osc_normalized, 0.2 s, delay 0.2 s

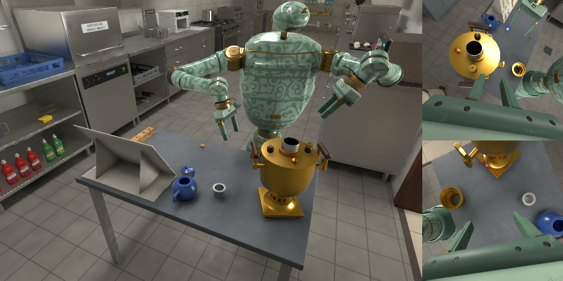R 416 -240 231, 18 30 -94, 87 -49 1, 87. L 546 82 407, -4 -55 -84, -100 6 1, 34. Base. Camera 1390 -265 788, -85 -6 -52, -7 100 0

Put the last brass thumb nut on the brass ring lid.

[-0.248, -0.171, -0.192, -0.082, 0.055, -0.038, -0.59, 0.056, -0.022, -0.004, -0.036, -0.006, 0.103, 0.39, 0.000, 0.000, 0.000]
